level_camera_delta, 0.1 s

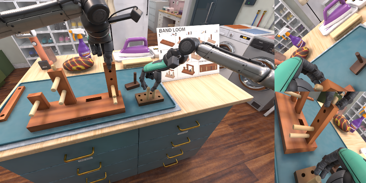R 53 322 409, -8 100 -5, -88 -4 48, 18, tips 15 29 124, 23 62 126, 6 62 125, -10 40 66, -21 39 60. L -106 217 419, 1 100 0, 26 0 -96, 14, tips 14 -31 124, 23 -60 125, 6 -60 125, -10 -43 56, -22 -42 51. Base. Head -4 33. Camera 416, 1 65 76, 100 -1 0

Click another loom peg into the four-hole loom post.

R500508500500500500493t500504500i500495500m500495500r500500499l500500500 L500501500500500500486t501479493i498513495m499510496r500500500l501501501 B500500500
